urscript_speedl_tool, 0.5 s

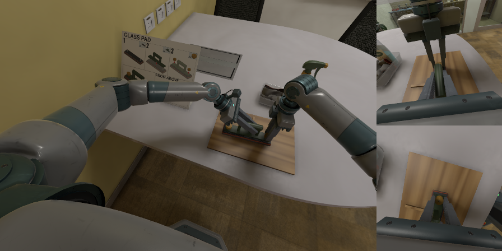R 345 611 410, 0 100 0, -23 0 -97, 27. L 281 592 431, 78 58 -25, -31 0 -95, 24. Base. Head 22 53. Camera 661, 0 80 60, 100 0 0

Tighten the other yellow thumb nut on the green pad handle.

speedl(in_tool([0.000, 0.000, -0.008, -0.01, 0.00, -0.08]), a=5) # right
rq_move(182) # right
speedl(in_tool([0.000, 0.000, 0.000, 0.00, 0.00, 0.00]), a=5) # left
rq_move(254) # left
set_base([0.000, 0.000, 0.000])
set_head([0.00, 0.00])
